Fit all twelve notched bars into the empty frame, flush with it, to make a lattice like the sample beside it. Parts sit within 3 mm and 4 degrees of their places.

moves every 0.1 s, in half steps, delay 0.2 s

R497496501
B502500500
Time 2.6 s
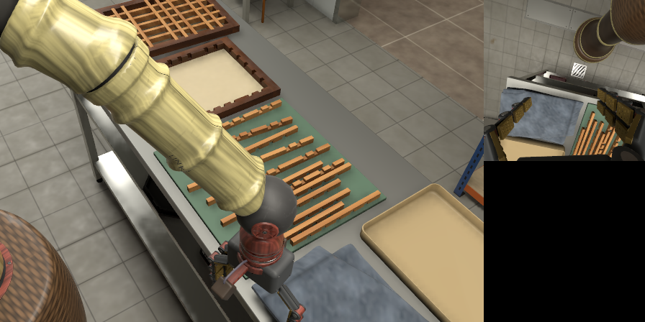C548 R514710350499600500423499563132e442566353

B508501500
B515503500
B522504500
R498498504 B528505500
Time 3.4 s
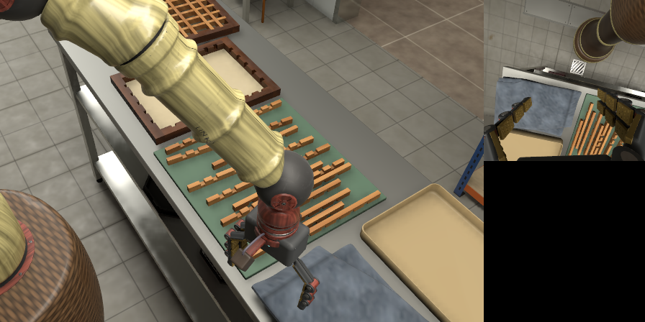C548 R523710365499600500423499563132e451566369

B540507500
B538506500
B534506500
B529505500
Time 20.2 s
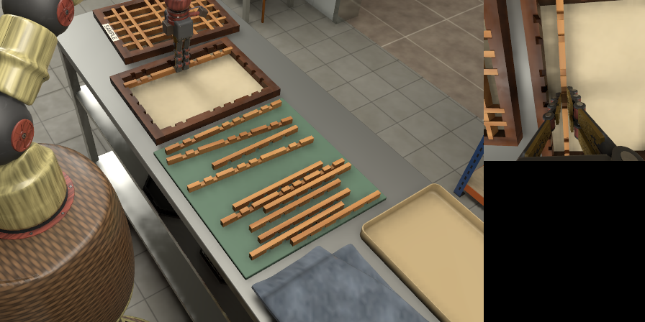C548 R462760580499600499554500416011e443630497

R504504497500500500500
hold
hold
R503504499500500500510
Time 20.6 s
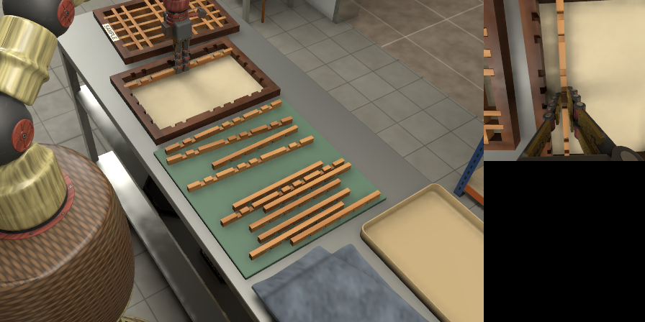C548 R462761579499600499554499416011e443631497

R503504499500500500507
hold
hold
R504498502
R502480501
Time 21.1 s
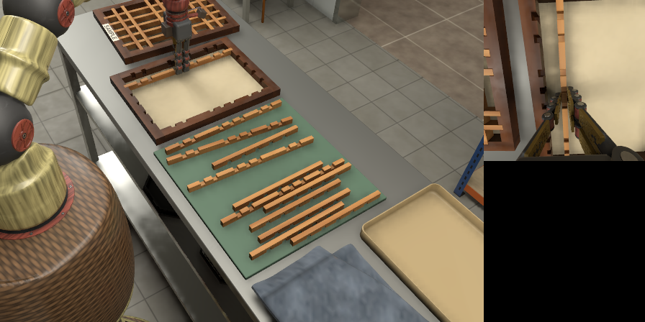C548 R462761579500600499554499416021e443631497

R504458497499502502500
R512436486499510502500
R519430474500522500500
R522444467500530500500
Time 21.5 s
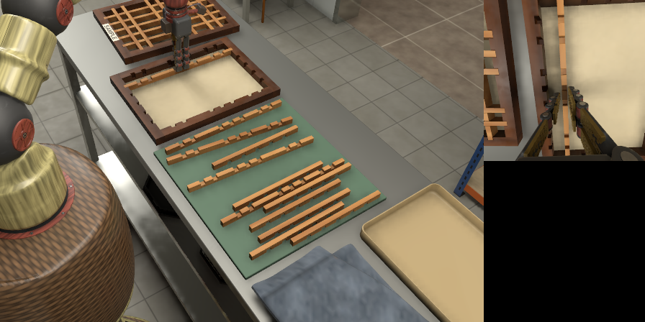C548 R462755579499600499553499415018e443624495

R520468466499536502500
R522482467499538502500
R525486466499538502500
R524490463499538502500
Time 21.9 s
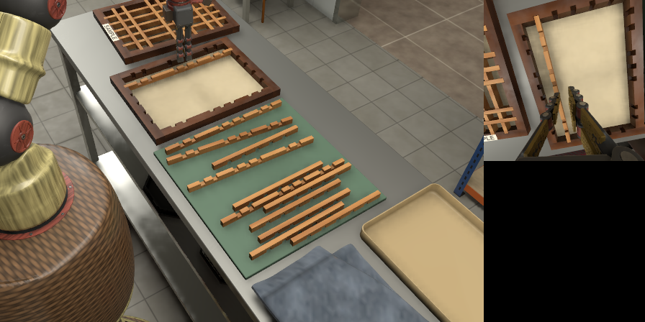C548 R466744572499600500531500405018e445613489

R523492460499538502500
R526494459498536499500
R526494459498536499500
R525498461499538502500
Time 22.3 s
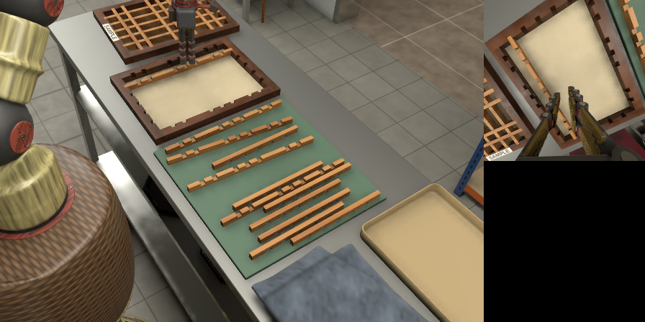C548 R471741564498600500503500400018e447607485

R527500462499538502500
R526502459499538502500
R523502460500538500500
R525502461498538499500
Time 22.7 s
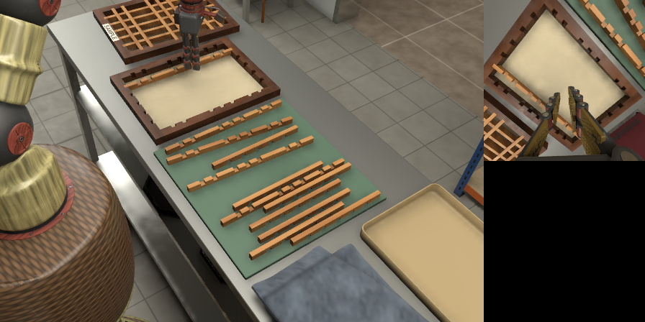C548 R476740554498600500472500404018e450603480

R525502461497536501500
R526504459499536502500
R526504459500538500500
R526504459500538500500
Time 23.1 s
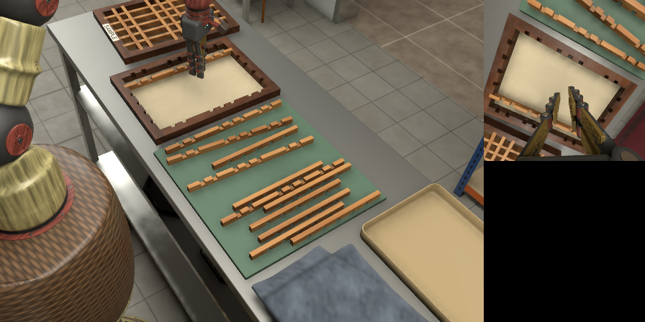C548 R481739547498600500449499414018e453599476

R525502461500538500500
R523504460497538501500
R525504461497538501500
R528504460500538500500
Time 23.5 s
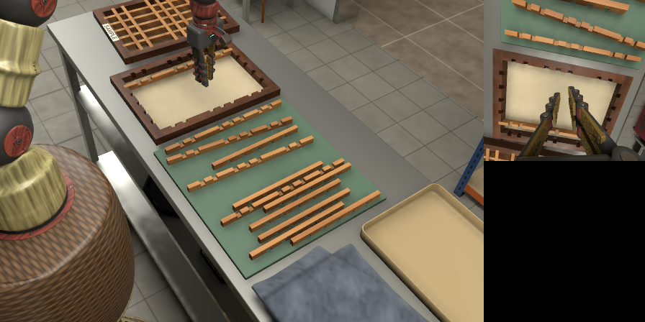C548 R485740538499600501426500432018e456597471

R526504459500538500500
R526502459500538500500
R525502461500536500500
R525504461497536501500
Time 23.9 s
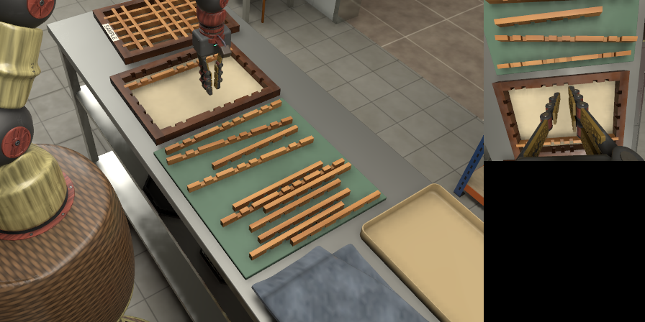C548 R490740529499600501410500456018e458594467

R525504461497538501500
R526504459499538502500
R526504459500538500500
R525502461498538499500
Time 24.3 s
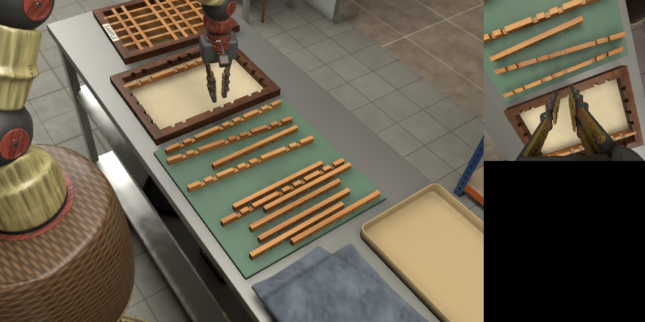C548 R495740521499600501401499483018e461592462

R523504460498538499500
R525504461499538502500
R527504462499536502500
R528504460500536500500
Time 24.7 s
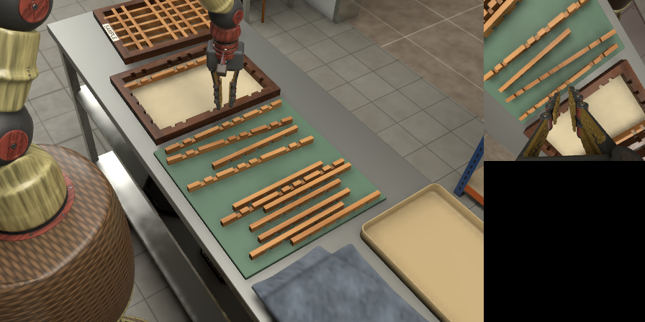C548 R500740512500600501401500512018e464591458

R526506459498538499500
R525504461497538501500
R525504461499538502500
R525506461500538500500
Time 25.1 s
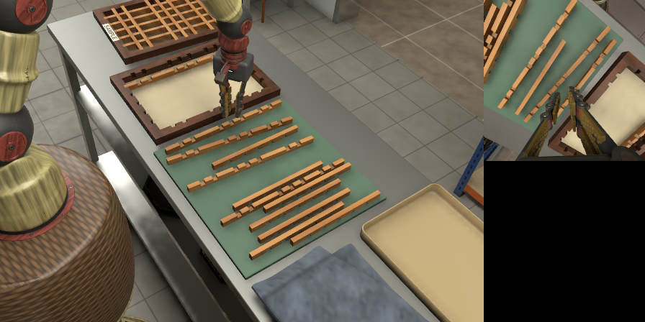C548 R505740502500600501409500542018e467590454

R526508459498538499500
R525508461498538499500
R525508461500538500500
R526510459499538502500
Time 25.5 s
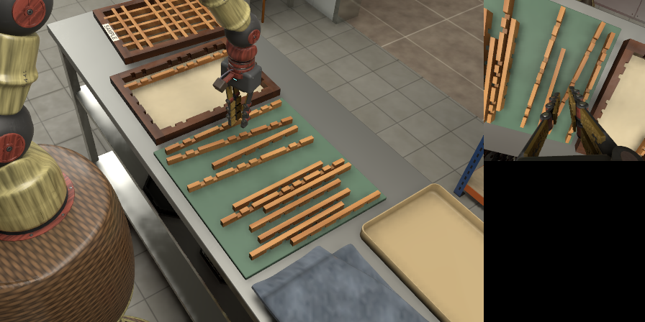C548 R510740495500600500423500564018e470589449

R527514458499536502500
R530522452500530500500
R531530451500524500500
R523534465498514499500
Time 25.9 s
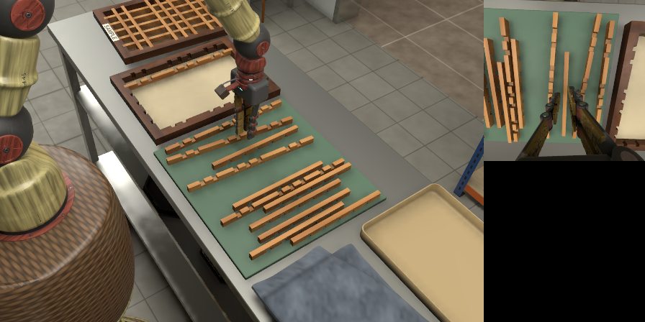C548 R515742486500600501443499582018e474590445

R513532484
R506522497
hold
hold
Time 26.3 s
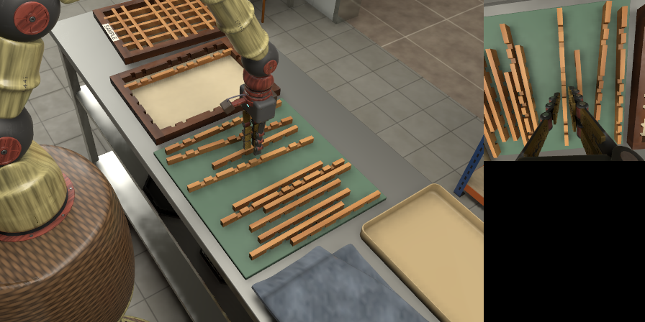C548 R518748479500600500451500587018e478594444

hold
hold
hold
hold
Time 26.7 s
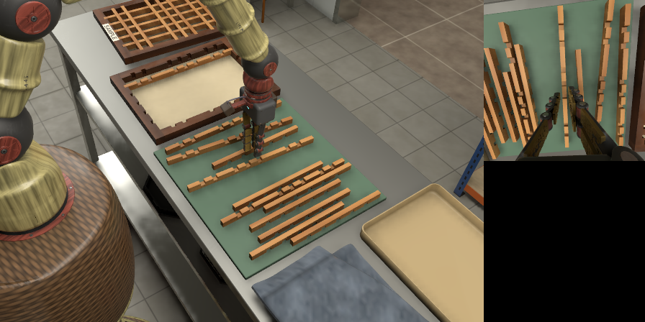C548 R518748479500600500451500587018e478594444

hold
hold
R504504502
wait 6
R503526499
R503546499
R501548498
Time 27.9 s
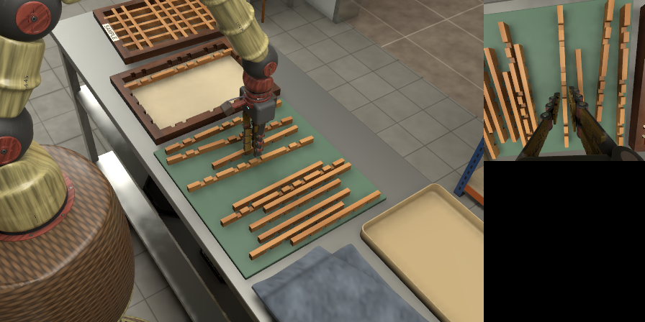C548 R518750480501600500451500587018e478595445

R504536500
R504530500
R503530499
R503520499
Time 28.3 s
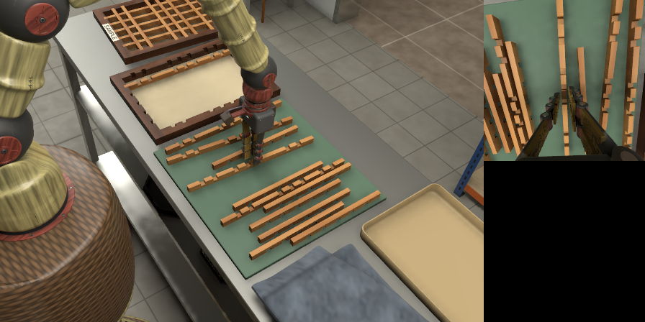C548 R518757479500600500451500587018e481601447

hold
hold
R503504499499500502482
hold
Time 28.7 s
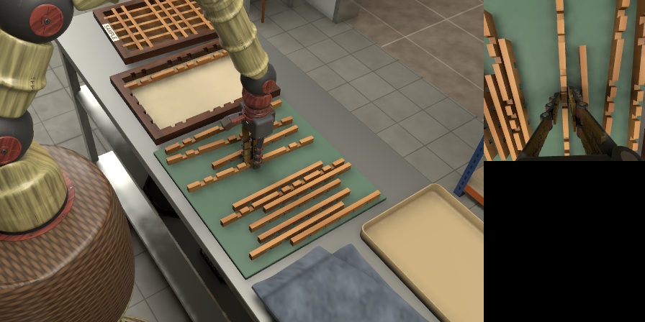C548 R518760479500600500451500587018e482602447

hold
hold
hold
hold
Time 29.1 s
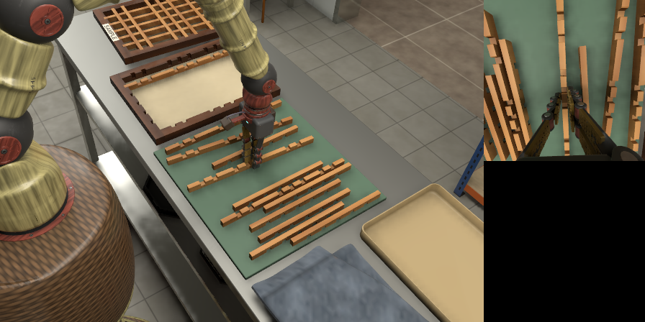C548 R518760479500600500451500587012e482602447

hold
hold
hold
hold
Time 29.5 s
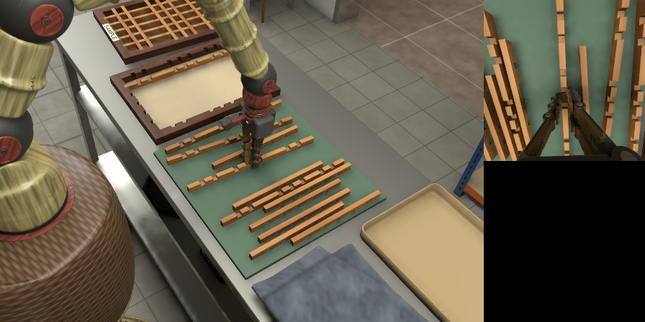C548 R518760479500600500451500587011e482602447

R504480500
R503456504502498501500
R498436512502490501500
R491432522499478502500
R489446530497468501500
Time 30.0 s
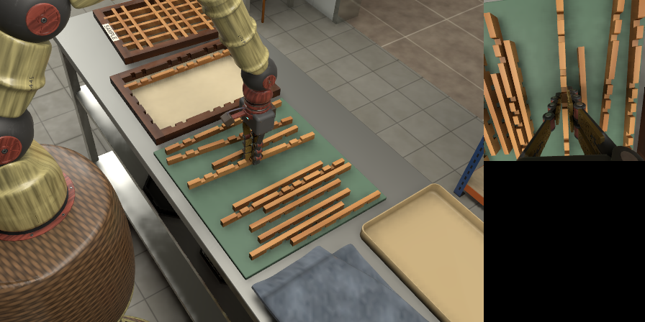C548 R518752480500600501448499585011e478596445

R488470535499464502500
R488484536500462500500
R488484536500462500500
R484488535500462500500
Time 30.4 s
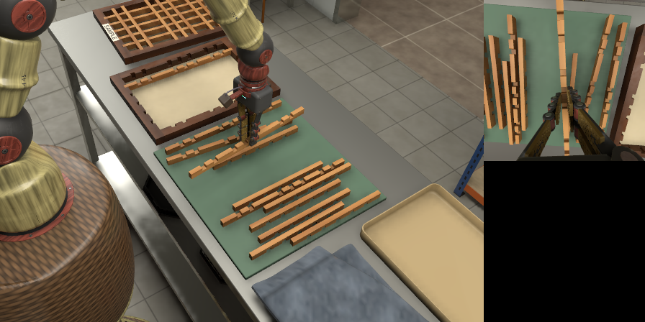C548 R515743486500600500430500572011e473590447

R484492535502462501500
R483494536502462501500
R484496539500464500500
R484498539500464500500
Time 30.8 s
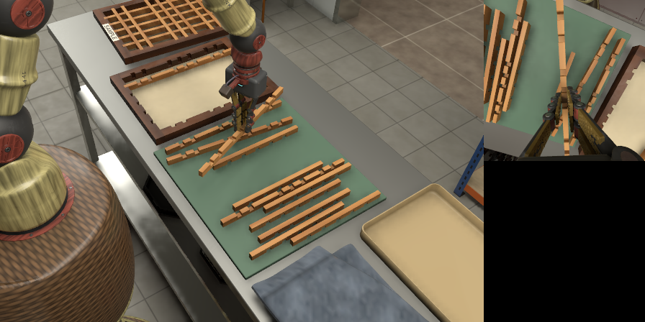C548 R510740494500600500413500549011e469589450

R482500538499462502500
R483500536500462500500
R485500537500462500500
R485502537501462498500
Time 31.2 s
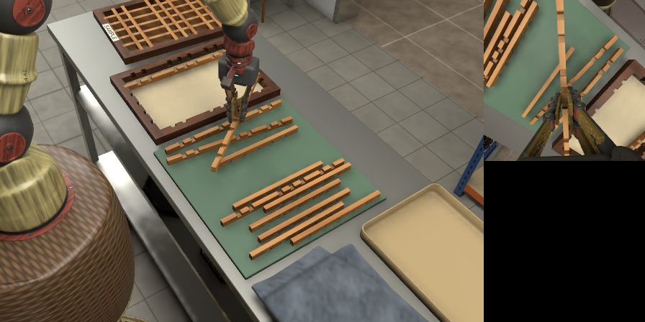C548 R505739503500600500402500519011e466589454

R484502539501462498500
R482504538501462498500
R482504538501462498500
R483504536501464498500
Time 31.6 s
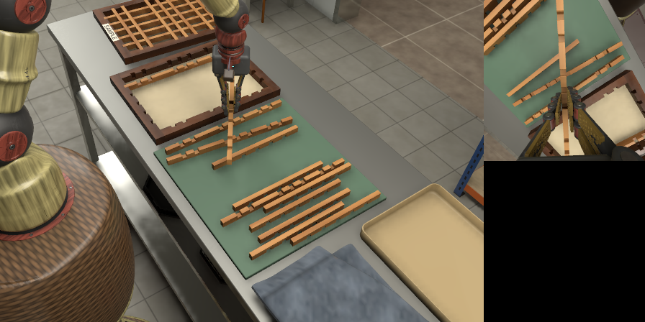C548 R502738510502600500400502494011e463590458

R485502537501464498500
R485502537502462496500
R482504538502462496500
R480504537502462496500
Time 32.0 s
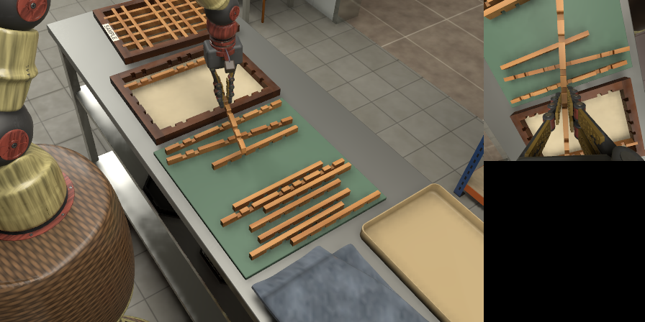C548 R497738518503600501406503466011e460591461

R483502536502462496500
R483502536502464496500
R483504536504464497500
R485504537504462497500
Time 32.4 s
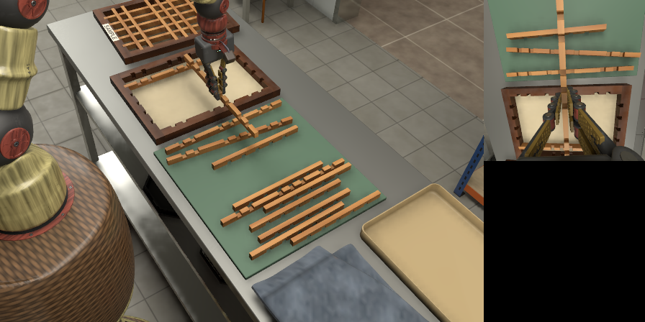C548 R493738526506600504420507441011e456592465

R485502537504462497500
R483502536503462499500
R484504535503462499500
R483504536504462497500
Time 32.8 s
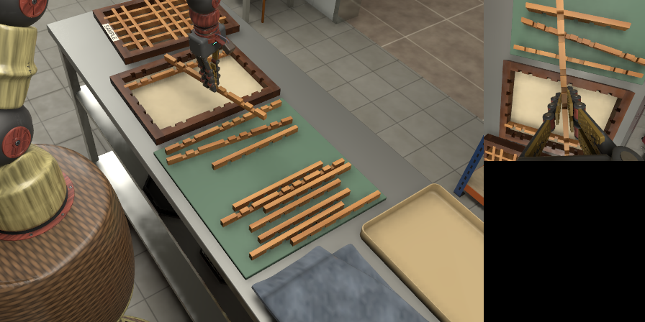C548 R488738535506599508443510419011e454593467

R485502537505464498500
R485502537505464498500
R486504535504462500500
R484506535503462499500
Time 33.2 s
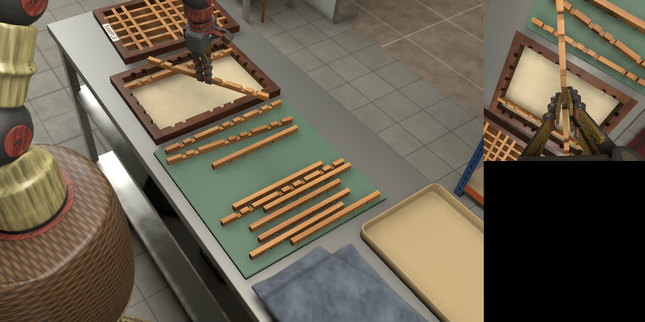C548 R484738542505599512464513407011e452594470

R485504537504462500500
R485504537504462500500
R486508535504462500500
R484510535504462500500
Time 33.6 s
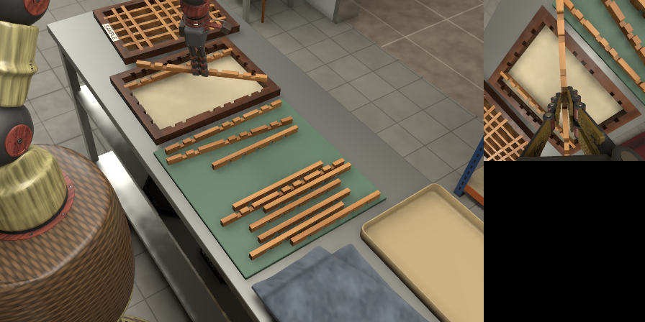C548 R480739550502599516492516402011e451596473

R484510535504464500500
R486510535502464501500
R486514535502462501500
R487516538504462502500
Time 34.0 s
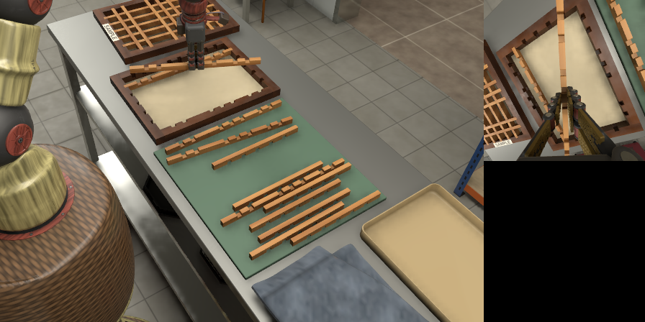C548 R475740558497598518520518404011e450601476

R485522537504464502500
R484534539502468501500
R482546538502476501500
R490548524502488501500
